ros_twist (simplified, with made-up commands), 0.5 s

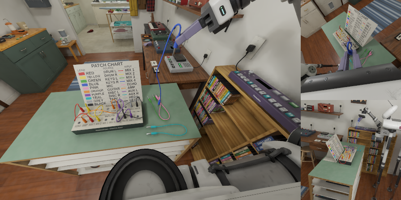R 583 -146 1249, 30 64 -71, 90 -43 -1, 13. Base. Camera 248 -9 1356, 66 -8 -75, -12 -99 0

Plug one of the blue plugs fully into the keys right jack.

twist: {linear: {x: -0.001, y: 0.001, z: 0.002}, angular: {x: 0.00, y: 0.00, z: 0.00}}
gripper: {position: 0.000}
cmd_vel: {linear: {x: 0.000, y: 0.000}, angular: {z: 0.000}}
